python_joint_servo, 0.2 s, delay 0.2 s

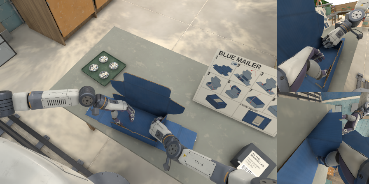R joints 54 52 -114 100 -60 -21 64, 472 -174 803, 73 -1 -68, 2 100 0, 0, tips 13 43 122, 16 55 125, 4 53 126, -12 51 121, -27 51 109. L joints 30 35 -67 97 69 -33 3, 411 -15 845, -28 -43 -86, -70 70 -12, 37, tips 15 -22 124, 21 -74 125, 4 -74 125, -12 -75 121, -28 -77 109. Torso joints 808. Base. Camera 137 -201 1656, 47 21 -86, 39 -92 -1
right.servo_j([0.947, 0.915, -1.987, 1.744, -1.049, -0.370, 1.118])
right.gripper.move(0.000)
right.move_thumb(0.013, 0.043, 0.122)
right.move_index(0.016, 0.055, 0.125)
right.move_middle(0.004, 0.053, 0.126)
right.move_ring(-0.012, 0.051, 0.121)
right.move_little(-0.027, 0.051, 0.109)
left.servo_j([0.518, 0.603, -1.168, 1.696, 1.212, -0.578, 0.048])
left.gripper.move(0.037)
left.move_thumb(0.015, -0.022, 0.124)
left.move_index(0.021, -0.074, 0.125)
left.move_middle(0.004, -0.074, 0.125)
left.move_ring(-0.012, -0.075, 0.121)
left.move_little(-0.028, -0.077, 0.109)
torso.move(0.808)
base.move(0.000, 0.000, 0.000)

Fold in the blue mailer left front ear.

right.servo_j([0.911, 0.907, -1.960, 1.707, -1.120, -0.368, 1.168])
right.move_thumb(0.019, 0.069, 0.109)
right.move_index(0.019, 0.038, 0.118)
right.move_middle(0.005, 0.044, 0.121)
right.move_ring(-0.012, 0.048, 0.120)
right.move_little(-0.027, 0.050, 0.109)
left.servo_j([0.538, 0.607, -1.161, 1.681, 1.247, -0.576, 0.029])
left.gripper.move(0.032)
left.move_thumb(0.016, -0.024, 0.124)
left.move_index(0.021, -0.072, 0.125)
left.move_middle(0.004, -0.071, 0.125)
left.move_ring(-0.012, -0.070, 0.121)
left.move_little(-0.028, -0.072, 0.109)
torso.move(0.807)
